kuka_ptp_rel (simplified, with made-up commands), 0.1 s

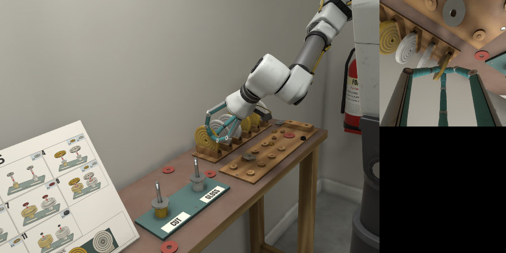R joints 77 39 -126 127 7 -75 22, 530 -66 79, 67 7 -73, -10 99 0, 5, tips 0 -12 198, 5 5 197, -5 5 197. Torso joints 483. Base. Camera -159 565 515, 72 -57 -39, -65 -75 -10

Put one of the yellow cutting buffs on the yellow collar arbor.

PTP_REL {A1 0.15, A2 0.05, A3 0.07, A4 0.15, A5 0.18, A6 -0.05, A7 -0.09}
GRIP(4.3)
